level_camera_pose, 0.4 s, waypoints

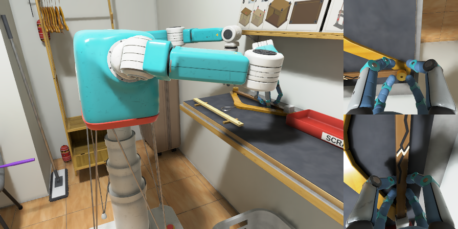R 371 327 909, 23 97 10, 91 -18 -37, 23, tips 0 -17 123, 20 0 123, 0 19 123, -17 0 122. L 254 283 1095, 0 100 0, -90 0 43, 32, tips 0 23 123, 23 0 123, 0 -23 123, -23 0 123. Base. Camera 366, -2 37 93, 100 5 0
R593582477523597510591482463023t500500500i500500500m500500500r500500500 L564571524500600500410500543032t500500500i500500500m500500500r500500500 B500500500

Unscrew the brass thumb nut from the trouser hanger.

R586582475523597511592482464008t500516491i477500487m500476487r520500488
